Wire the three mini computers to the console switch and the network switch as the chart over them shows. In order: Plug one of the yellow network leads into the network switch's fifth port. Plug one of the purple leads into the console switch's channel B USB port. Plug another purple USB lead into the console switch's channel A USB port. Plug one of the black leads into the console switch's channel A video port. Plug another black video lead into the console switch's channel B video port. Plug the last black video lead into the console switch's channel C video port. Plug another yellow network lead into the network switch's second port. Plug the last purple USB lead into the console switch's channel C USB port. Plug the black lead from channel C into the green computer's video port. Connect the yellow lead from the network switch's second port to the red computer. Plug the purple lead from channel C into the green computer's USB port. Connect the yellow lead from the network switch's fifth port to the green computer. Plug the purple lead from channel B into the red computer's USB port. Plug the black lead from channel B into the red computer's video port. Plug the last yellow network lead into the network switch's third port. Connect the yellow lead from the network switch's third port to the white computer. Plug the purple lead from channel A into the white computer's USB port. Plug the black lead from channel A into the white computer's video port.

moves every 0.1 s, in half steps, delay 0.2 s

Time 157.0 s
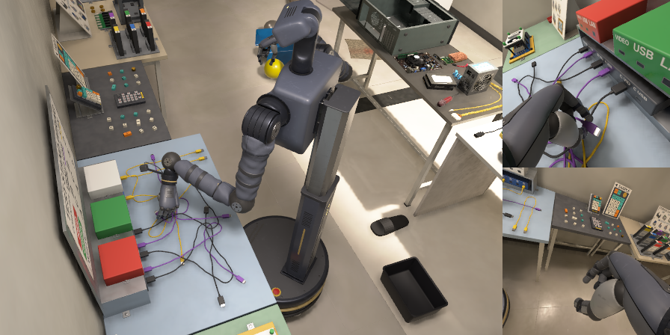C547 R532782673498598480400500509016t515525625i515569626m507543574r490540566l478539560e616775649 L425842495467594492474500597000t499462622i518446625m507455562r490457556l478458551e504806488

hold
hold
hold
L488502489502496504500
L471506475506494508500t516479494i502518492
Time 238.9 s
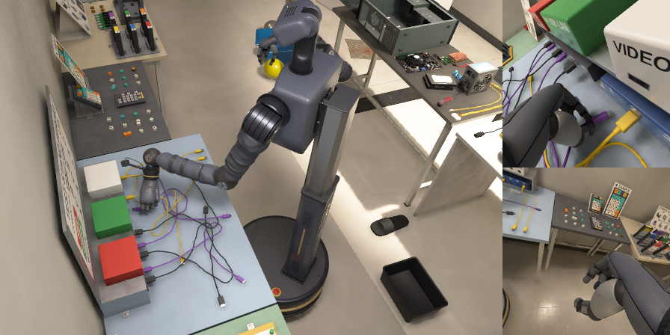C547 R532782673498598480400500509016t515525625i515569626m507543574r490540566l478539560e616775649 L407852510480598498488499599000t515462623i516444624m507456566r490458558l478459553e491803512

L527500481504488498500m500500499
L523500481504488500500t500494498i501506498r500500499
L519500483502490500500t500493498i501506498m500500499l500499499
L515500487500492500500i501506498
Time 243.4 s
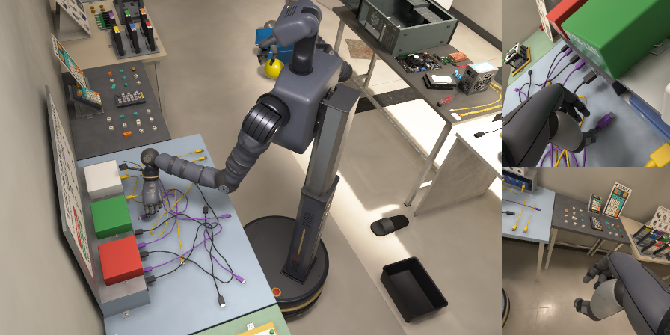C547 R532782673498598480400500509016t515525625i515569626m507543574r490540566l478539560e616775649 L413845503490599497481501598009t515473624i515434625m506462591r490459566l479461559e490804508

Lm500498506
Lm499499505
Lm499499505
Lm500500504
Lm500500504
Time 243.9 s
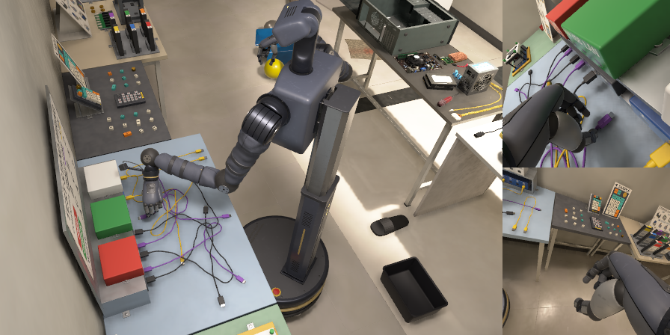C547 R532782673498598480400500509016t515525625i515569626m507543574r490540566l478539560e616775649 L413845503490599497481501598010t515473624i515434625m506461597r490459566l479461559e490804508

Lm500499504
Lm500499504
Lm500499504
Lm500499504
Lm500499504
L498500498498498500500m500499504
L494502498496494506500m500499504
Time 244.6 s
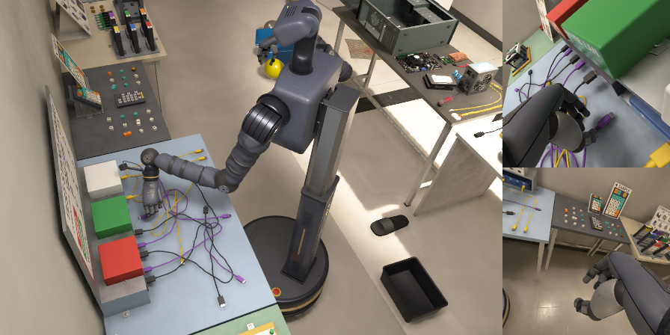C547 R532782673498598480400500509016t515525625i515569626m507543574r490540566l478539560e616775649 L413845503490599497481501598011t515473624i515434625m505459607r490459566l479461559e490804508

L488506497495490512500m499498504
L486508497495488514500m499498504
L488508497495488514500m500498504
L490506496495490512500
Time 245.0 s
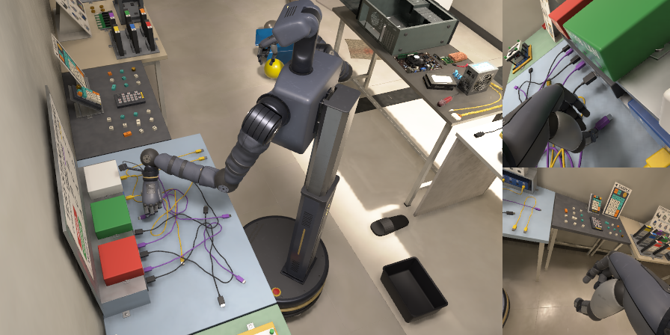C547 R532782673498598480400500509016t515525625i515569626m507543574r490540566l478539560e616775649 L411846502485599493476503597012t515473624i515434625m505457613r490459566l479461559e490803509

L492506496494492510500
hold
hold
hold
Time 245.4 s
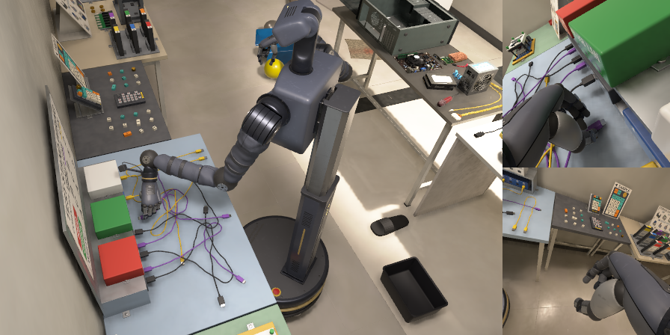C547 R532782673498598480400500509016t515525625i515569626m507543574r490540566l478539560e616775649 L408848501477597488469504595013t515473624i515434625m505455616r490459566l479461559e489803510

L500506500500498500500
L500512498
L498512500
L498510500
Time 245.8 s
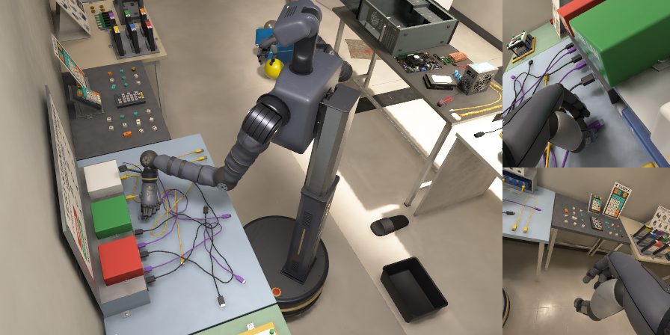C547 R532782673498598480400500509016t515525625i515569626m507543574r490540566l478539560e616775649 L408849501477597488468504595013t515473624i515434625m505455616r490459566l479461559e489803511

L498508502
L498506506
L496506508
L496508506
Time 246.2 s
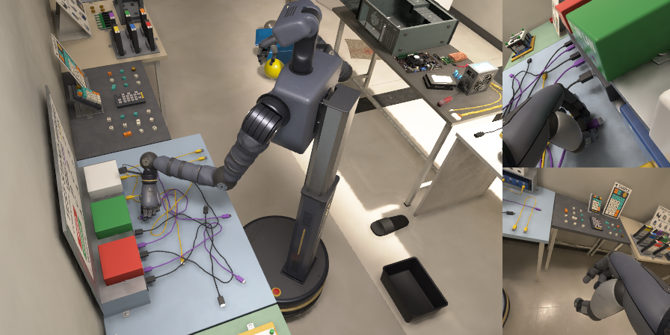C547 R532782673498598480400500509016t515525625i515569626m507543574r490540566l478539560e616775649 L408851502477597488468504595013t515473624i515434625m505455616r490459566l479461559e489803511

L498506506
L498506504
L498506502
L500506500
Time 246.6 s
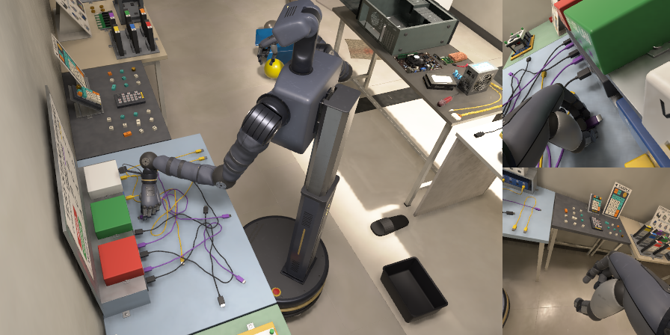C547 R532782673498598480400500509016t515525625i515569626m507543574r490540566l478539560e616775649 L407852503477596488468504595012t515472624i515434625m505456616r490459566l479461559e488802512

hold
Lm499499502
hold
Lm499498502
Lm500497503
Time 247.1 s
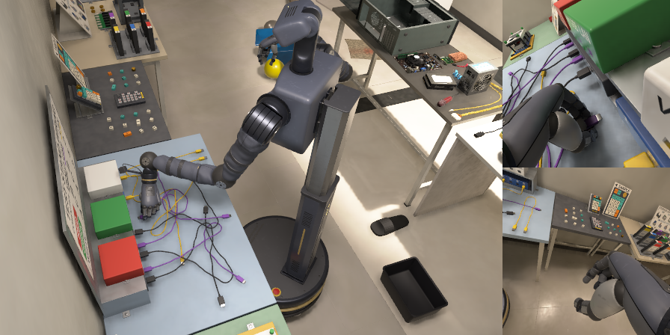C547 R532782673498598480400500509016t515525625i515569626m507543574r490540566l478539560e616775649 L407852503477596488468504595012t515472624i515434625m505456616r490459566l479461559e488802512

Lm500496503
L500508500m500495503
L500510500m500494504
L500510498m501494504
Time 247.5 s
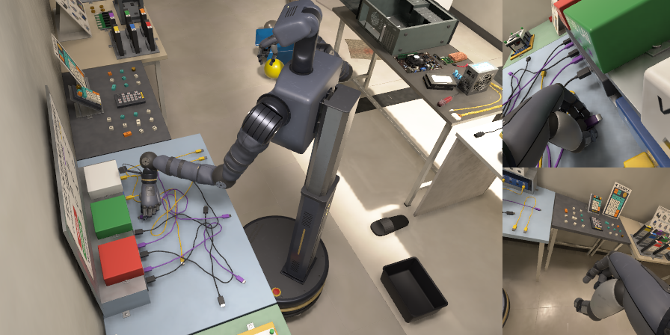C547 R532782673498598480400500509016t515525625i515569626m507543574r490540566l478539560e616775649 L407852503477596488468504595012t515472624i515434625m505456616r490459566l479461559e488802512

hold
Lm501494505
L500510498m500494505
Lt500494501m499494505
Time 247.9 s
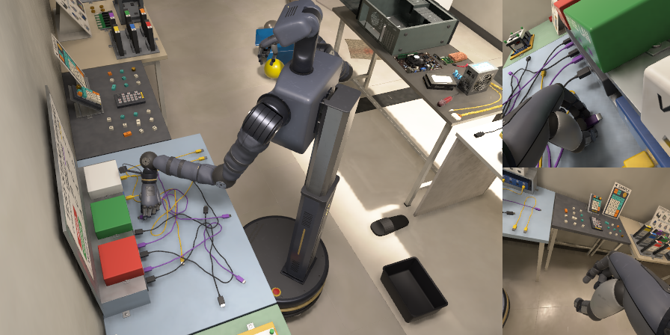C547 R532782673498598480400500509016t515525625i515569626m507543574r490540566l478539560e616775649 L407852503476596488468504595011t516471624i516434625m505456616r490459566l479461559e487802512

Lt500490501m499495505
Lm499495505
Lm499496504
hold
hold
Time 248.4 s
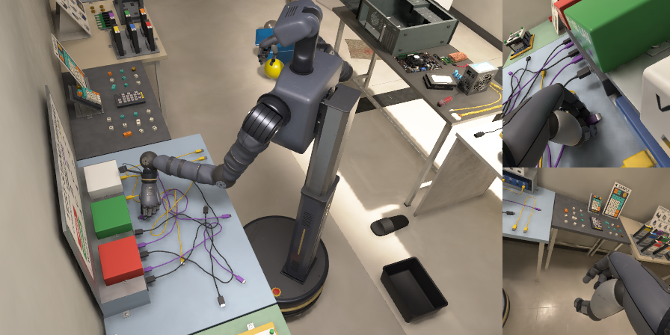C547 R532782673498598480400500509016t515525625i515569626m507543574r490540566l478539560e616775649 L407852503476596488468504595004t516464625i515434625m505455616r490459566l479461559e487802512

Lm500497503
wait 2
Lm501497503
Lt500498499m501498502
hold
Lm500498502
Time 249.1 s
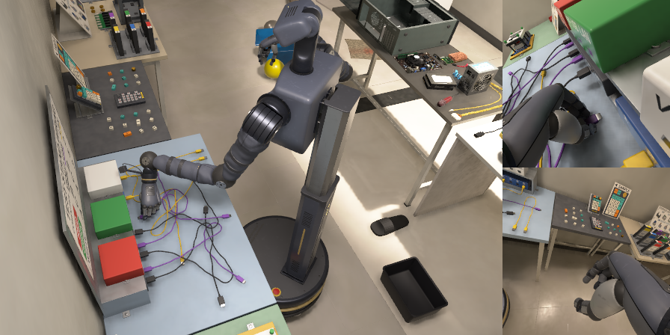C547 R532782673498598480400500509016t515525625i515569626m507543574r490540566l478539560e616775649 L407852503476596488468504595004t516463625i515434625m505455616r490459566l479461559e487802512

Lm499498502
L500512496506500502500
L502512496510500504500
L502512496
Lm500497503
